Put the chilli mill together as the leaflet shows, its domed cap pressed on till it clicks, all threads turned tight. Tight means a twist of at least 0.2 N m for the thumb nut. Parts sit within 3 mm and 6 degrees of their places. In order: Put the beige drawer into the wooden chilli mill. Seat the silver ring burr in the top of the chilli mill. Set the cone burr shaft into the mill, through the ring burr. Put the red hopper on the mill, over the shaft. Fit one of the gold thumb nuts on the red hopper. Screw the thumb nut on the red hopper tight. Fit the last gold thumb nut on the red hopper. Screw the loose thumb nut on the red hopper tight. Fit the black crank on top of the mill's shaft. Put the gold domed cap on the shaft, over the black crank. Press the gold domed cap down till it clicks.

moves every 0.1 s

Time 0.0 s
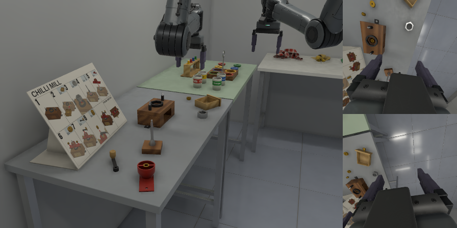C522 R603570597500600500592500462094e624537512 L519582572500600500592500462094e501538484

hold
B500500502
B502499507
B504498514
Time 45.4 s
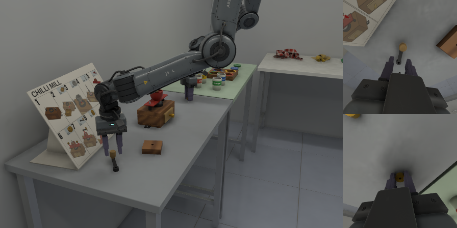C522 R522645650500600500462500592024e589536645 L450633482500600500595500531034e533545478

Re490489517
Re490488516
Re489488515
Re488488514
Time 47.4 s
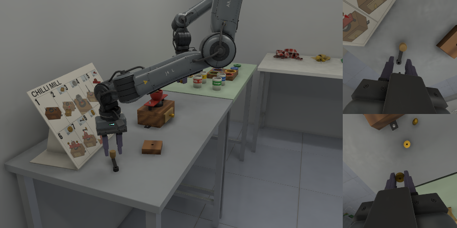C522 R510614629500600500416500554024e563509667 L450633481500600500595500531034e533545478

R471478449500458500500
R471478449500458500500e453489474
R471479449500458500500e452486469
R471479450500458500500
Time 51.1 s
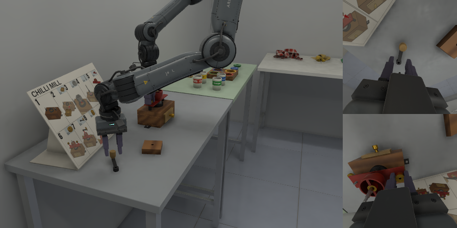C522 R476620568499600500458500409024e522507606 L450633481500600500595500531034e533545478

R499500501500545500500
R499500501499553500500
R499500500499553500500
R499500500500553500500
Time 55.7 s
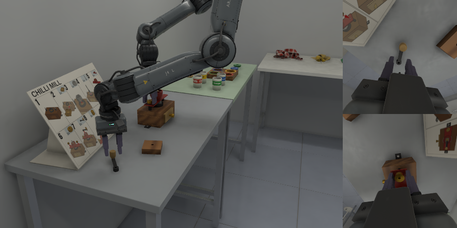C522 R476620569500600500406500535033e530516607 L450633482500600500595500531034e533545478

R500500499500443500500
R499500500500443500500
R500500500500443500500e489487499
R500500500500443500500
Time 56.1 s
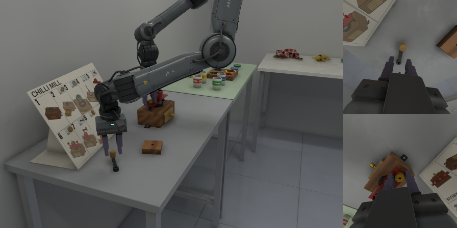C522 R475620568500600500419500442033e525511607 L450633482500600500595500531034e533545478

R500499500500443500500
R500499500500444500500
R500500500500443500500
R500500500500443500500e496492497
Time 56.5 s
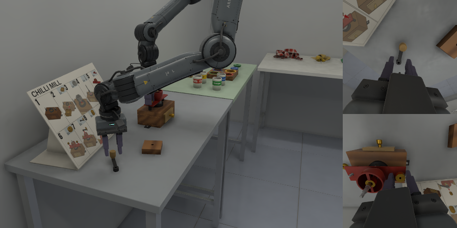C522 R475620569500600500492500400033e522506606 L450633482500600500595500531034e533546478

R500500499500443500500e499497499
R501500500500443500500e500502500
R500500500500447500467
R500500500500464500500e499499499
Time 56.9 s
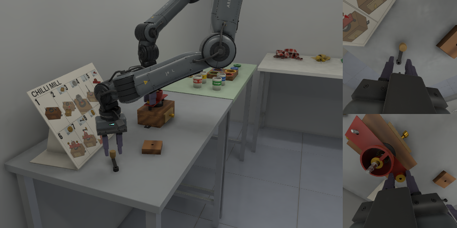C522 R476620569500600500561500421033e521505605 L450633482500600500595500531034e533545478

R500500500500483500500
R500500501500495500500
hold
hold
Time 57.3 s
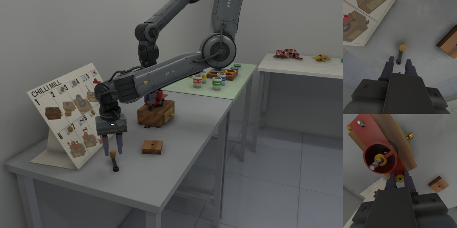C522 R476620568500600500572500431024e521505605 L450633481500600500595500531034e533545478

hold
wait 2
R499500500500525500500
R499500500500549500500
R499500500500557501500
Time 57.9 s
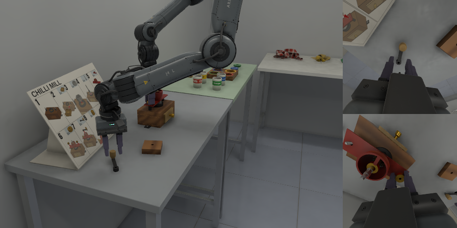C522 R476620568500600500534500406024e523507606 L450633481500600500595500531034e533545478

R499500500500558501500
R499500501500558500500
R498500501500558500500
R498500501500558500500
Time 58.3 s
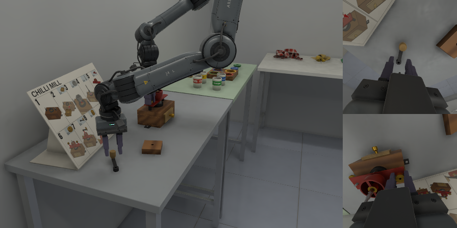C522 R476620568500600500449500414024e526513607 L450633481500600500595500531034e533545478

R499500501500558500500
R499500501500557500500
R499500501500558500500
R499500501500558500500
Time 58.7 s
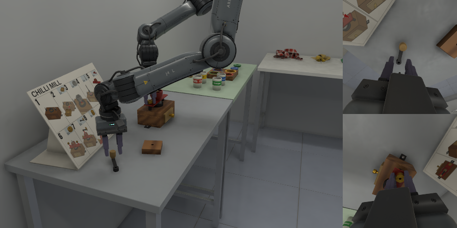C522 R476620568500600500403500474024e531518607 L450633481500600500595500531034e533545478

R499500501500557500500
R499500501500557500500
R499500501500558500500
R499500501500558500500
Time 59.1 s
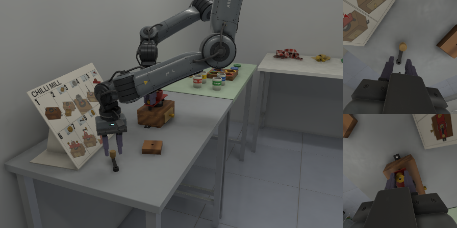C522 R476620568500600500425500567024e536523607 L450633481500600500595500531034e533545478

R499500501500557500500
R499500501500557501500
R500500501500558501500
R500500501500558500500
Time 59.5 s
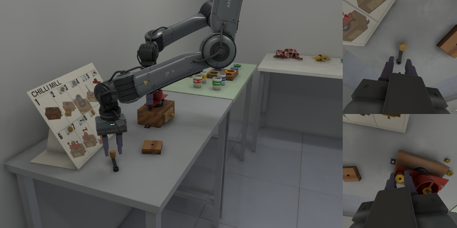C522 R476620568500600500504500600024e544530605 L450633481500600500595500531034e533545478

R500500500500557500500
R500500500500557500500
R500500500499557500500e516509490
R500500500499557500500e509505494
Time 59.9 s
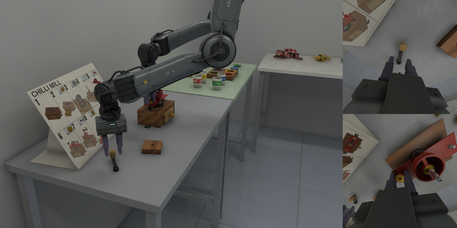C522 R476620568500600500579500561024e552536601 L450633481500600500595500531034e533545478

R500500500500557500500e503502498
R500500500500558500500e501501500
R499500500500554500510e500500500
R499500500500536500509
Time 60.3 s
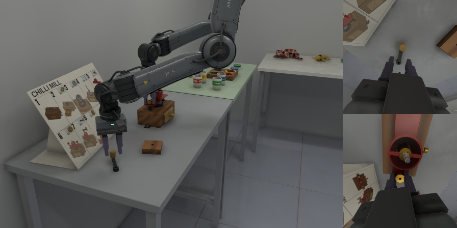C522 R476620568500600500599500485024e553536600 L450633481500600500595500531034e533545478

R499500500500517500500e499499501
hold
hold
hold
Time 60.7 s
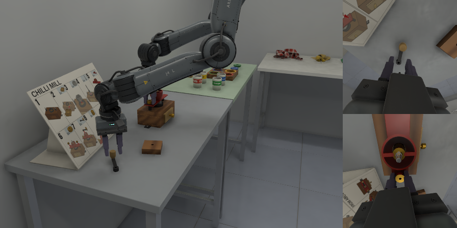C522 R476620568500600500597500476024e553536600 L450633481500600500595500531034e533545478

hold
hold
hold
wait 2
R500500500500476500500
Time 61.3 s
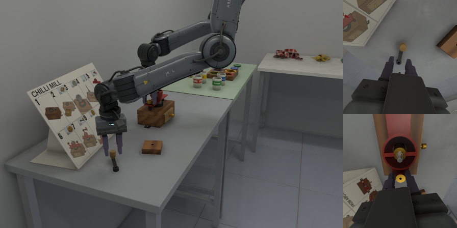C522 R475620568500600500597500477033e553536600 L450633482500600500595500531034e533545478

R500500500500452500500
R499499501500444500500e481488512
R500500500500443500500
R500500500500443500500
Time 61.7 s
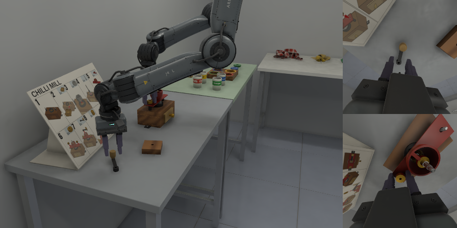C522 R475620568499600500585500553033e545532605 L450633482500600500595500531034e533546478

R500500499500444500500
R500500500500444500500e480483505
R500500500500444499500
R500499500500444499500
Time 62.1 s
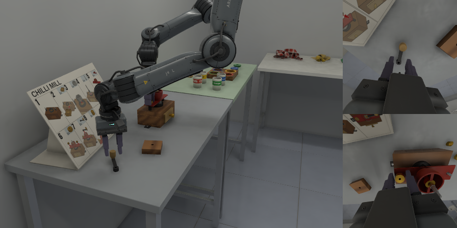C522 R475620568499600500525500597033e537525607 L450633482500600500595500531034e533545478

R500499499500443500500
R500500500500443500500
R500500501500444500500
R500500500500444500500
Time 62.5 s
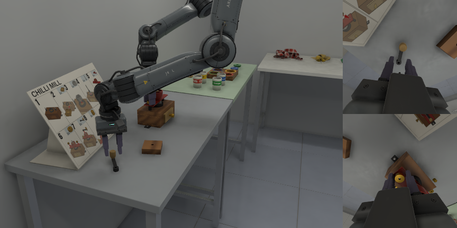C522 R475620568499600500434500576033e532519608 L450633482500600500595500531034e533545478

R500500500500443500500
R500500500500443500500
R500499500501444500500
R500499499501444500500
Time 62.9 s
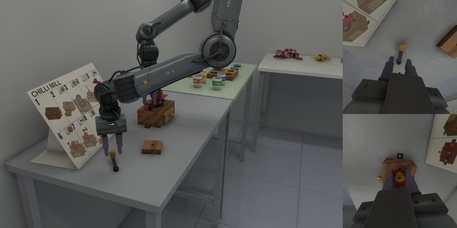C522 R476620569499600500400499499033e528515607 L450633482500600500595500531034e533545478

R500500499500443500500e489486496
R500500500500443500500
R500500501500444500500
R500500499500443500500
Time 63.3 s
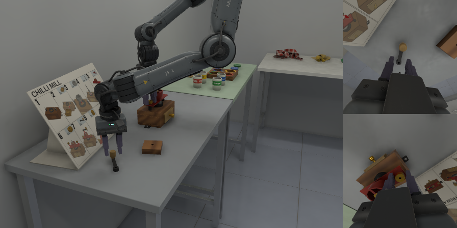C522 R475620568499600500436500423033e524509606 L450633482500600500595500531034e533545478

R500500500500443500500
R500499500500444500500e494492498
R500500500501444500500e497497498
R500500500500443500500e499500499
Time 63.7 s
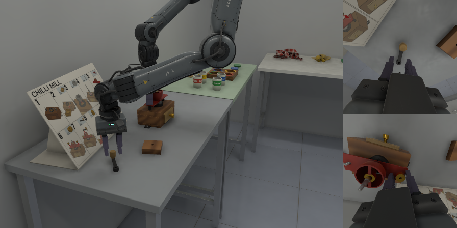C522 R475620569500600500517500401033e521505605 L450633482500600500595500531034e533545478

R500500500500446500467e500500500
R500500501500464500500
R500500499500484500500
R500500500500495500500
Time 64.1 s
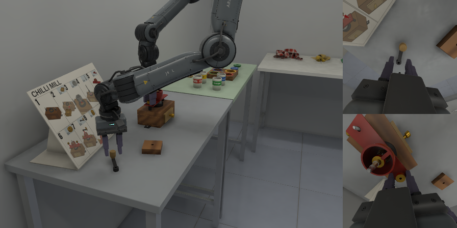C522 R475620568500600500566500425028e521505605 L450633482500600500595500531034e533545478

R500500500
hold
hold
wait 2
R499500501500524500500
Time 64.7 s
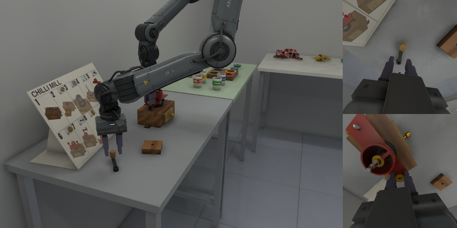C522 R476620568500600500567500426024e521505605 L450633481500600500595500531034e533545478

R499500501500549500500
R499500501500557500500
R499500501500558500500
R499500501500558500500
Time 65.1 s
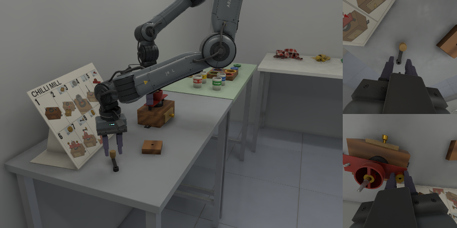C522 R476620568500600500505500400024e524510606 L450633481500600500595500531034e533545478

R499500501500558500500
R499500501500557500500
R499500500500557500500
R499500500500558500500
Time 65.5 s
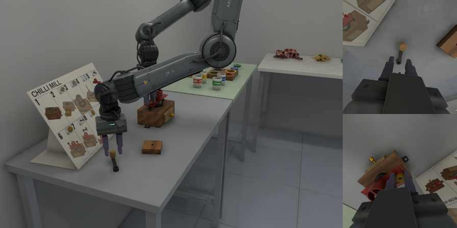C522 R476620568500600500419500441024e528515607 L450633481500600500595500531034e533545478

R499500500500558500500
R499500500500557500500
R499500500500557500500
R499500500500558501500
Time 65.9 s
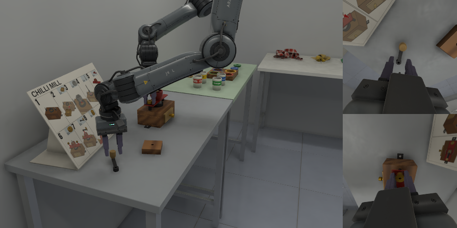C522 R476620568500600500401500514024e533520607 L450633481500600500595500531034e533545478

R499500500500558501500
R499500500499557500500
R499500500499557500500
R499500500500557501500
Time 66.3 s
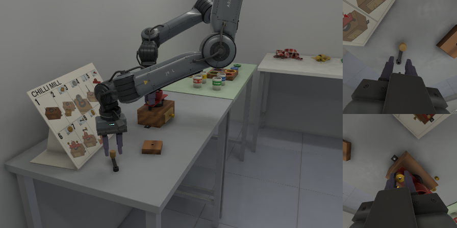C522 R476620568500600500448500585024e539526606 L450633481500600500595500531034e533545478

R499500500500558501500
R499500500500558500500
R499500500500557500500
R499500500500557500500e517511492
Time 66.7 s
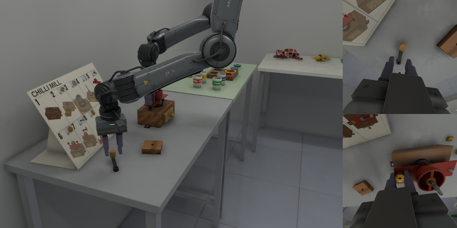C522 R476620568500600500543500590024e548533603 L450633481500600500595500531034e533545478

R499500501500557501500
R499500501500557501500e511507494
R499500501500557500500e505502497
R499500501500557500500e501500499
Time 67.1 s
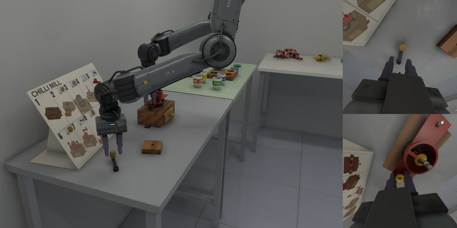C522 R476620568500600500597500525024e553536600 L450633481500600500595500531034e533545478

R499500501500554501510e501500501
R499500501500536501509
R499500501500516500500e500500501
hold
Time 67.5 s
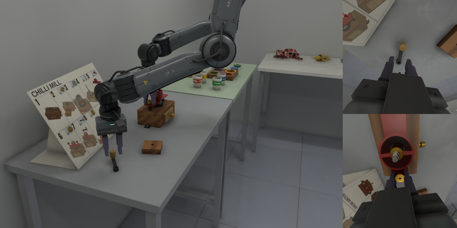C522 R476620568500600500595500469024e553536600 L450633481500600500595500531034e533545478

hold
R500500500500499500500
hold
hold
hold
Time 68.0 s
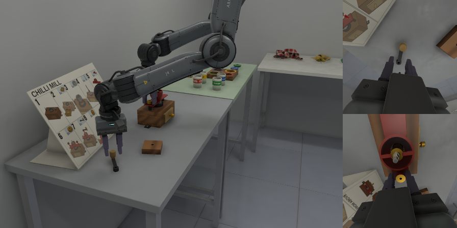C522 R475620569500600500595500469033e553536600 L450633482500600500595500531034e533545478

R500500499500476500500
R500500499500452500500
R499500501500444500500
R500500501500444500500
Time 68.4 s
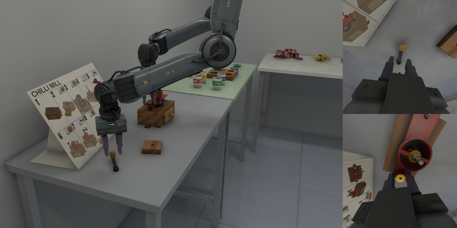C522 R475620568500600500597500526033e548533603 L450633482500600500595500531034e533545478

R500500500500444500500
R500500499500444500500
R500500500500444499500
R500500500500444499500
